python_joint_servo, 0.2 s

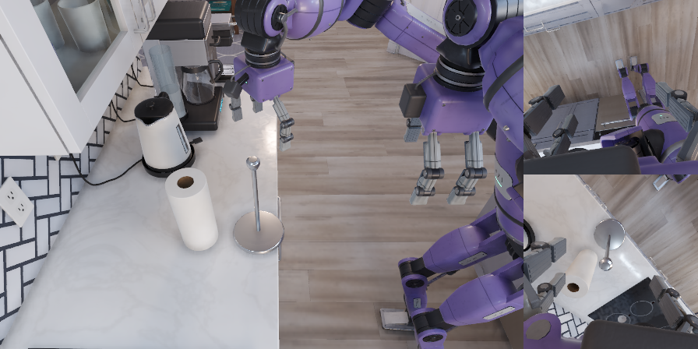R joints 138 44 -87 65 -64 100 17, 628 0 356, 0 0 -100, -57 82 0, 128. L joints 156 88 -87 117 -46 106 -113, 371 181 420, 0 0 -100, 0 -100 0, 128. Torso joints 463. Camera 603 584 828, 4 -69 -72, -100 -2 -4
right.servo_j([2.417, 0.766, -1.521, 1.141, -1.112, 1.749, 0.298])
right.gripper.move(0.128)
left.servo_j([2.725, 1.534, -1.512, 2.043, -0.795, 1.857, -1.970])
left.gripper.move(0.128)
torso.move(0.463)

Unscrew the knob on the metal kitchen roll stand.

right.servo_j([2.408, 0.741, -1.569, 1.132, -1.099, 1.699, 0.673])
right.gripper.move(0.088)
